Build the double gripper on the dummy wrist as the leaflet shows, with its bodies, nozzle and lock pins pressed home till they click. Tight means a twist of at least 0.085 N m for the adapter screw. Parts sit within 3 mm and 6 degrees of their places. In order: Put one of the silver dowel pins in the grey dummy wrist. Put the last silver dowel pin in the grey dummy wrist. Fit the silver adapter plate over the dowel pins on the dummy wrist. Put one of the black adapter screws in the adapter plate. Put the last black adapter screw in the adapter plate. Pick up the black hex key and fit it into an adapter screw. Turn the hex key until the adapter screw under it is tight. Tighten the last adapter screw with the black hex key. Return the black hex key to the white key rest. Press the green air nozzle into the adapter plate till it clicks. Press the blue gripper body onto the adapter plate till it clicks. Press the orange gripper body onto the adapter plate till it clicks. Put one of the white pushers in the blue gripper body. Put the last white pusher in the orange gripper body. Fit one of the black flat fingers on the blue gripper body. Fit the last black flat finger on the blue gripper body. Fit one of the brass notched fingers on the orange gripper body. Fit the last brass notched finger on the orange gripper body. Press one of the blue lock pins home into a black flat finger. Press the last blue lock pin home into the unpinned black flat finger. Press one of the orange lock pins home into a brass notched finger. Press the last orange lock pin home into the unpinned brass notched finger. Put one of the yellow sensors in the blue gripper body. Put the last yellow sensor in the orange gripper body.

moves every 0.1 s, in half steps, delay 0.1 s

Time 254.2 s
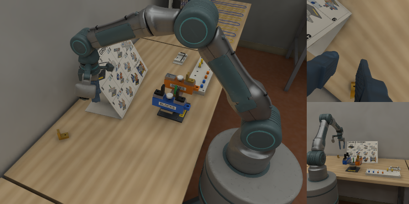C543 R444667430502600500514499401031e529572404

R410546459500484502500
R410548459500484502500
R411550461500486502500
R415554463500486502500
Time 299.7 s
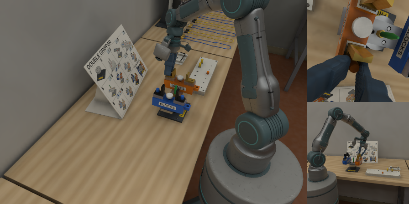C543 R520671485491596475463473411014e567561430

hold
R500496496500500500510
R500496496500500500507
hold
hold
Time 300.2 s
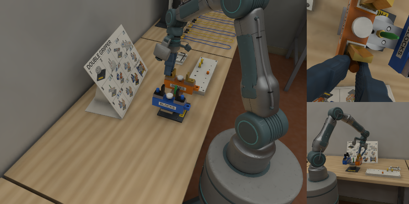C543 R520671485491596475463473411020e567561430

hold
R500498496
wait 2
R500498496
hold
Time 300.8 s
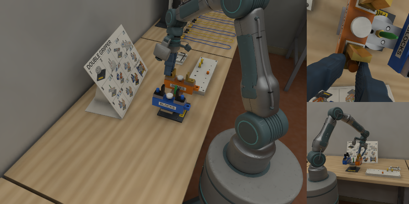C543 R520671485491596475463473411021e567561429

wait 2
R500480498
R500462498
R504440498
R512426505
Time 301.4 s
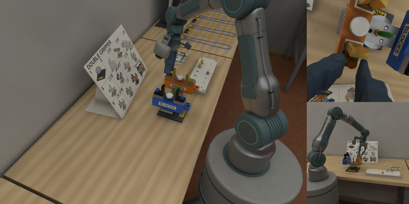C543 R520667485491596475463473411021e568560428

R532420521
R553428535
R573454550500500500500
R585482559
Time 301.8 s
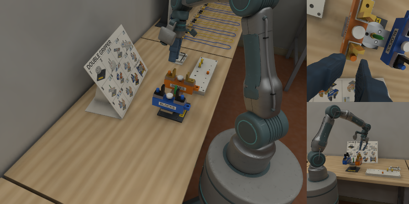C543 R526652489490596475463473411021e573558425

R590510563
R588524563
R585538559
R583544556
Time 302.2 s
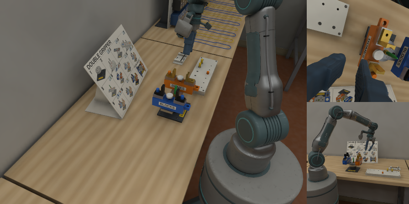C543 R544653502490596475463473411021e578560433

R581554556
R577558554
R573564552
R571568549
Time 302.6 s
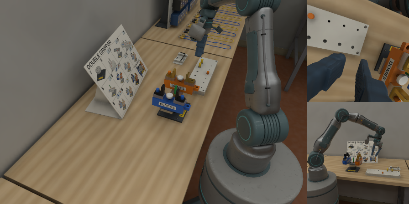C543 R562665516490596475463473411021e584569447

R568574547
R562580542
R553584535
R541586528
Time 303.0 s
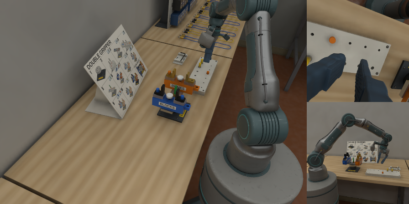C543 R574679525490596475463473411021e588576456

R524574517
R512556505
R502528498
R500508498
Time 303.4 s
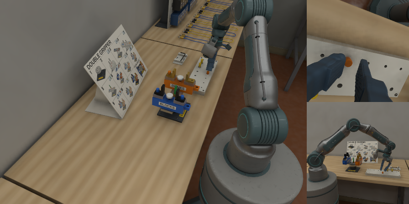C543 R580696530490596475463473411021e590585464

R500498498502500500500
hold
R500498496
R500506496
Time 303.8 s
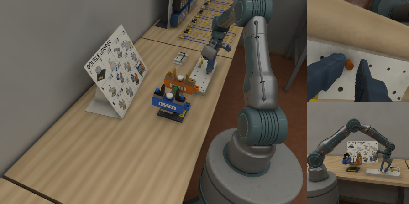C543 R580696530490596475463473411021e590585464

R500514498
R500518498
R500518498502500500500
R500514496
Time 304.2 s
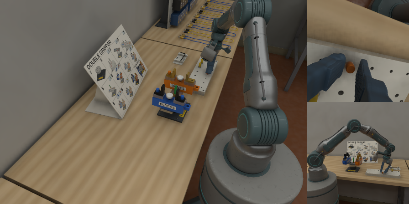C543 R580699530490596475463473411021e590586465

R500510498
hold
hold
hold
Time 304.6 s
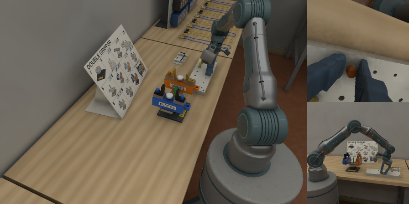C543 R580702530490597476463474411021e590587466

R500498498500498500488
hold
hold
hold
R500498496
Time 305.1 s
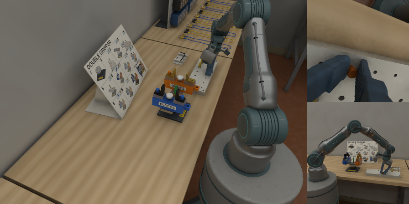C543 R580702530490597476464474411014e590587466

R500498496500500500494
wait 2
R500488498
R500476498500502500500
R500464496
R501456494
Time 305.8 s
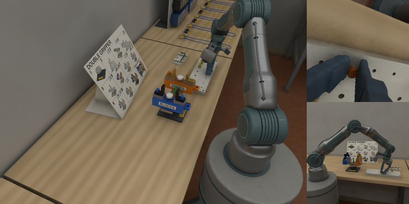C543 R580700530490597476463474411014e590587465

R495438489
R490422481
R479414464
R473414447
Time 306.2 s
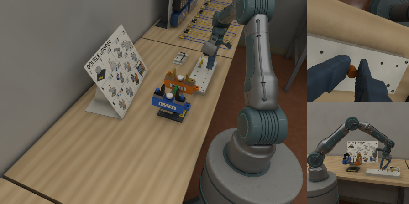C543 R579686528490597476463474411014e589577457

R466420436
R463426430498500502500
R459432428
R457436423
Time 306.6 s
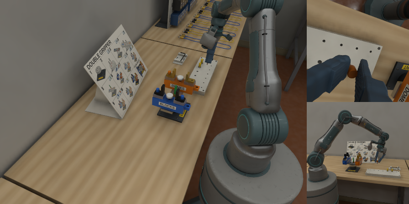C543 R573672516490597476463474411014e587568446

R454444419
R452448417
R452454415496500500500
R450460413
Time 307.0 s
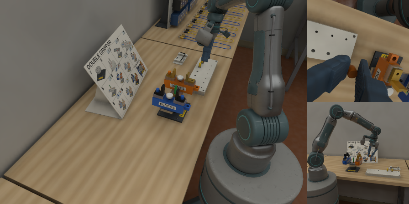C543 R562659498490597476463474411014e585556427

R449472408
R449482408498500502500
R456506419
R464526436
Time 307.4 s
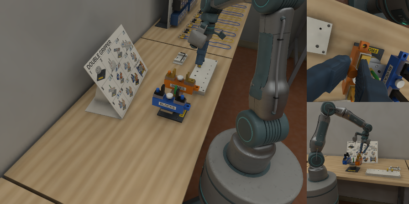C543 R553654482490596475463473411014e584552415

R478542460
R490542481
R499526494
R500508498
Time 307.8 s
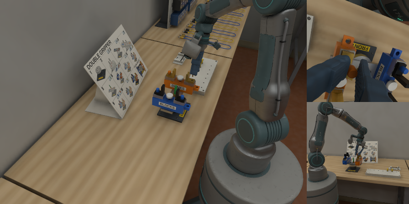C543 R548662473490596474463472411014e583552413

hold
hold
hold
R500504496
R500512496
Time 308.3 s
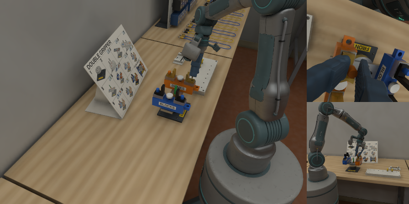C543 R548663473490596474463472411014e582552414

R500512498
R500508498
R500506498
R500504496
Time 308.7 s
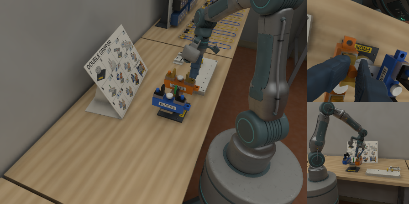C543 R548666473490596474463472411014e582552415

R500502498
hold
hold
hold
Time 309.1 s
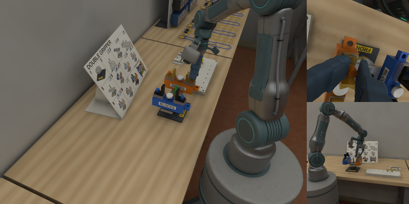C543 R548667473490596474463472411014e582552415

R500502496
R500508496
R500512496
R500514496
R500516496
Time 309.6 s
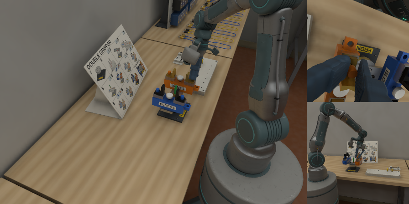C543 R548669473490596475463473411014e581553416

R500514496
R500514496
R500516496500502500500
R500514496
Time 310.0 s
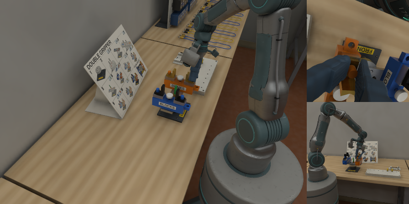C543 R548671473490596475463473411014e581553417

R500512496
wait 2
R500504496
R500498496
R500496496
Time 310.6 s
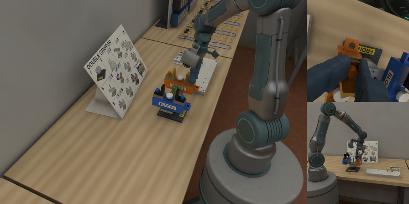C543 R548671473489596475462473411014e581553417

hold
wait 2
R500496496500500500510
R500496496500500500507
hold
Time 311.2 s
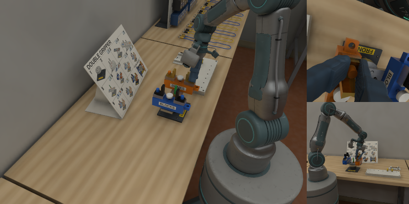C543 R548671473489596475462473412018e581553417

hold
hold
R500498496
R499498494
hold
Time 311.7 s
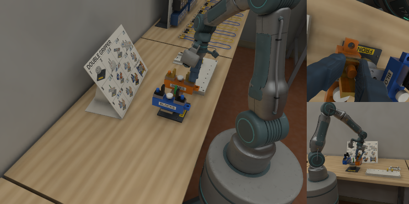C543 R548671473489596475462473412021e581553417

hold
hold
R500482498
R500464498
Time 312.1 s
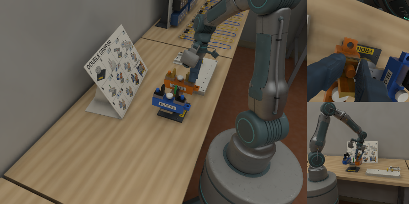C543 R547671473489596475462473412021e581553417

R502442500
R505428509
R513420533504498498500
R522426558506498497500
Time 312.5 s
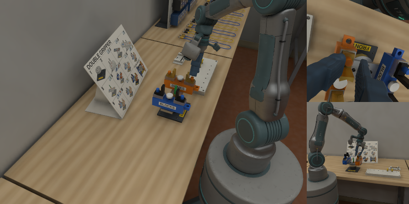C543 R548660474489596475462473411021e583551412

R530448581508500497500
R534478598509500495500
R536504604509500495500
R536520604511500495500
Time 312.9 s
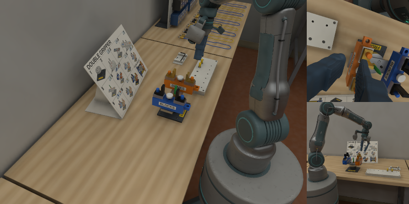C543 R553649490492598480462479410021e583553417

R536532600513500495500
R535542596513500495500
R533550594511500495500
R531556592511500495500
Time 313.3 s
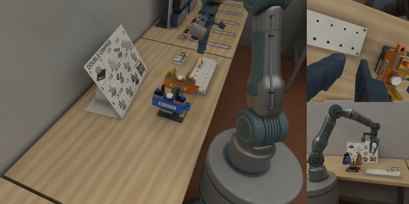C543 R561657514495599487462487409021e583562436

R531560590513500495500
R530564585512500497500
R528570579510500497500
R527578573510500497500
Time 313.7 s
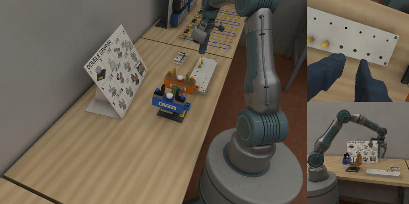C543 R567670533498600494462493408021e583572451

R522584564508500497500
R519584550508500497500
R511572531
R505556513
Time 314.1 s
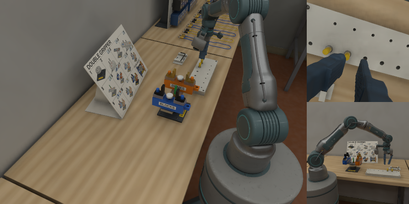C543 R571685545499600498461498408021e583581460

R502530500
R500510496
hold
hold
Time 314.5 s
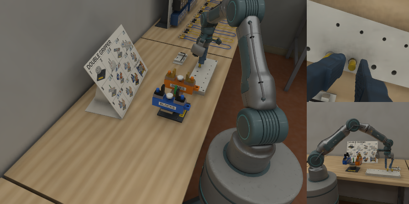C543 R572693546500600499461499408021e583584463

R500510498
R500524498
R500530498
R500528498
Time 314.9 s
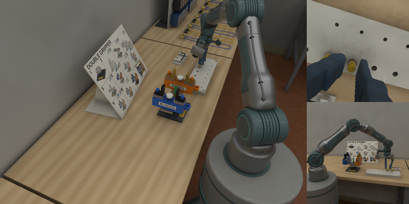C543 R572696547500600499461499408021e583586464

R502520500
R504512502
hold
R500500498
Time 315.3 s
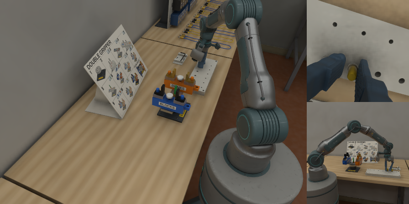C543 R572701547500600499461499408021e583588466

hold
hold
R500498498502500500479
hold
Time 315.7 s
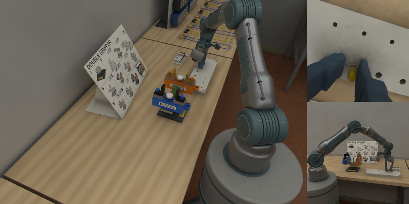C543 R572701547500600499461499408021e583588466

hold
hold
hold
hold
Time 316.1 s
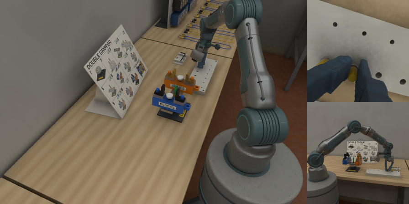C543 R572701547500600500461500408011e583588466

R502488498
R502476498500500500500
R500464498
R500454496
R499436490
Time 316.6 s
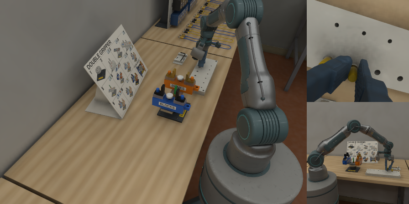C543 R572697547500600499461499408011e583585464

R496418480
R490408463
R483408444
R479416428
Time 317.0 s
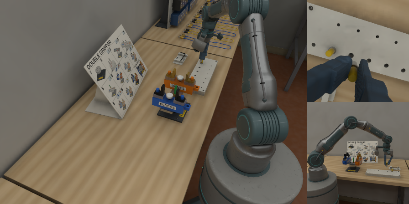C543 R571682544500600500462500408011e583578457

R478424417
R477434409
R475442405
R473450403
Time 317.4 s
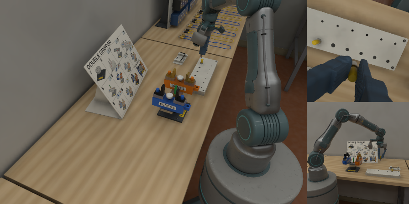C543 R566667528500600501461500408011e583565441

R472456401
R470460397
R470464395
R470470395
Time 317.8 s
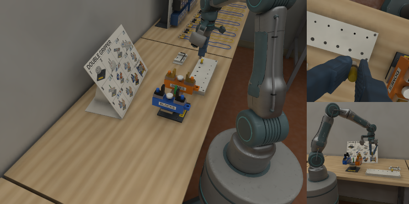C543 R561658507500600501462501408011e583555422

R470476393
R470480393
R471484391
R471490391
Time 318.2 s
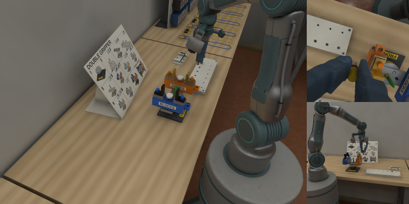C543 R555652486500600501461501408011e585549404

R469494390
R469502390
R470510393
R470522395
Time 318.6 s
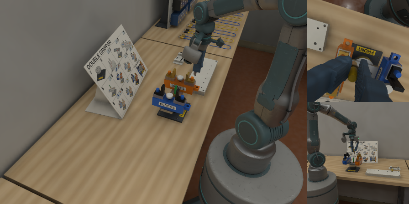C543 R548652463500600501461501408011e591547388

R472534401
R476554413
R482566434
R490566461
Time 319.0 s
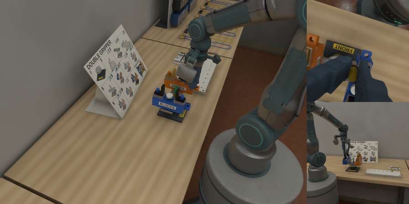C543 R543659443501600501461501408011e596547381

R496554481498502502500
R501530494
hold
R502498498
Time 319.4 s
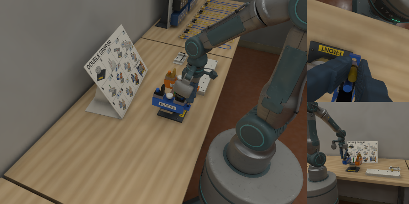C543 R541670438500600499461500408011e593547384

hold
R500500500
R500506500
R500512500500498500500
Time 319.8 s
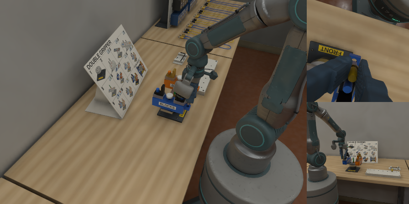C543 R541671438500600500461500408011e593547384

R500512498
R502508498
R502506498
R502506498
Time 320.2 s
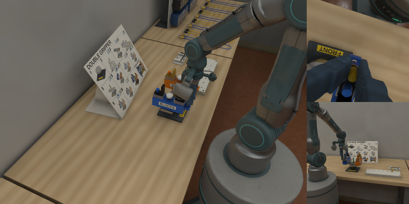C543 R541673438500600499462500408011e591547386

hold
R500500498
hold
hold
R502504498
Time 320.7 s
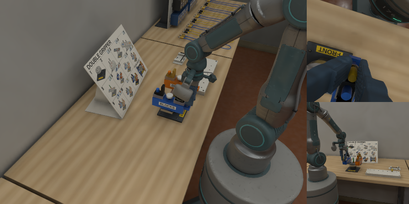C543 R541674438500600499461500408011e591547387

R502508498
R500510498
R500510500
R502512498
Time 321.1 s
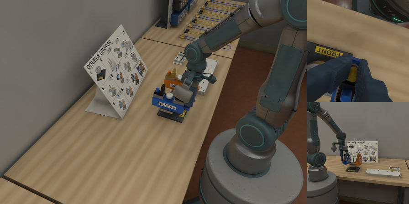C543 R541676438500600500461500408011e589547388

R500510498
R500506498
R500500498500500500500
hold
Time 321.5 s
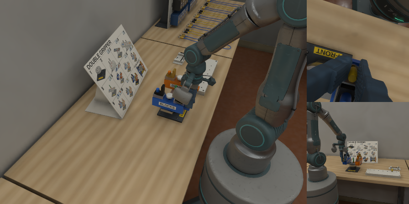C543 R541678438500600499461500408011e588547389

hold
R502498498500500500511
hold
hold
hold
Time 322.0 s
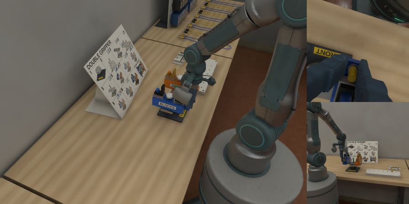C543 R541678438501600499461500408022e588547389

R500500498
R498498496
hold
R500500496
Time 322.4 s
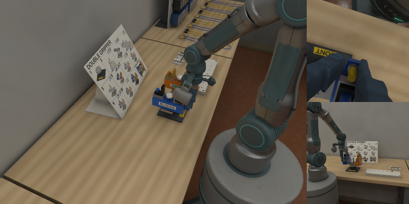C543 R541678438501600499461500408022e588547389

hold
hold
R502488498
R502478498
